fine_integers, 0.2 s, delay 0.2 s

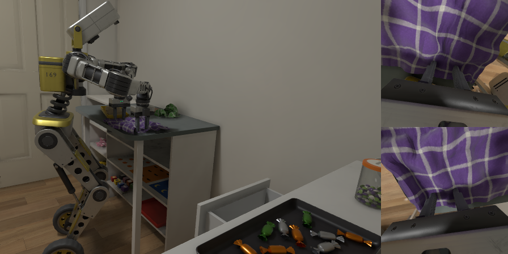R 352 -207 813, 0 0 -100, 93 37 0, 40. L 255 36 814, 0 1 -100, -93 -37 0, 39. Base. Camera 161 -1490 1142, 32 92 -23, 95 -31 7
35163,-20695,81343,17640,25976,5,3968,25504,3606,81360,-25977,17600,63,3930,0,0,0

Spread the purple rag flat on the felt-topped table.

33214,-21667,81148,17652,25968,14,3966,23350,3130,81247,-25984,17595,43,3930,-17,0,0
